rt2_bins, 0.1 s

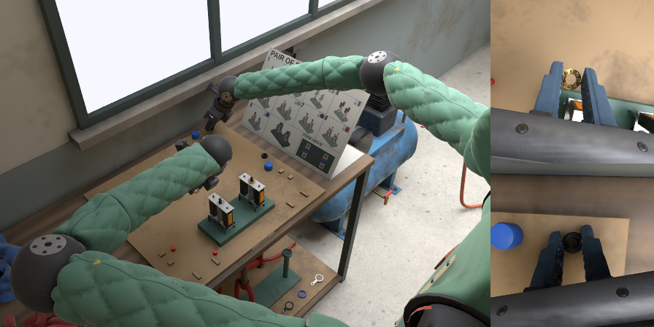R 1099 -360 29, 45 9 -89, 19 -98 0, 19. L 814 -30 145, 46 -3 -89, -7 -100 0, 21. Camera 86 550 1050, 51 -55 -66, -74 -67 -1

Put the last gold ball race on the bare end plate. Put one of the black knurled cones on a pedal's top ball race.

0 128 128 128 128 128 128 255 112 124 132 128 128 128 255
